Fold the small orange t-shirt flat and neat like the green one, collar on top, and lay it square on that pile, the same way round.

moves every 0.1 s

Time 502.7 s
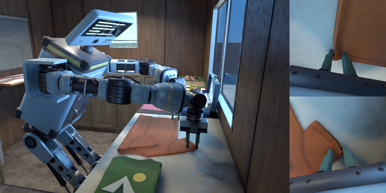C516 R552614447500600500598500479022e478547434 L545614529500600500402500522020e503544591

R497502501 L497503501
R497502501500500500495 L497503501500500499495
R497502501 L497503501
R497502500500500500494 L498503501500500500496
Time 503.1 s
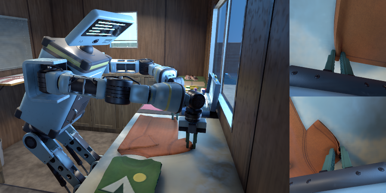C516 R551614447500600500598500479011e478547432 L544614529500600500402500522011e503544593

R497502500 L497503501
R497502500500500500497 L497503501500500500497
R496502501 L497503501
R497502501 L497503501
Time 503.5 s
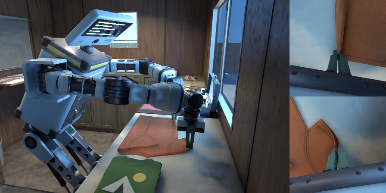C516 R550614447500600500598500479006e477546430 L543614530501600500402501522006e503544593

R498502500
hold
hold
R499502500500501500495 L499503500500500501495
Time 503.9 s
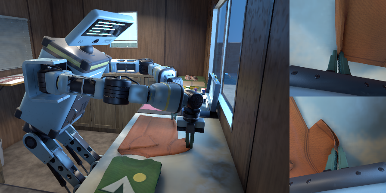C516 R550614447500600500598500479006e477546429 L543614530501600500402501522005e503544594

hold
hold
hold
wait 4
R495495500500500500500 L499498500500500499500
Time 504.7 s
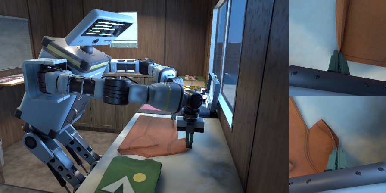C516 R549614448500600500598500478003e476546429 L543614530500600500402500522003e503544594

R491487501500500499500 L498494501500500498500
R489482502500500498500 L497491501499500498500
R488481503500500498500 L497491500499500497500
R486481503499500498500e489484483 L497492500499500496500
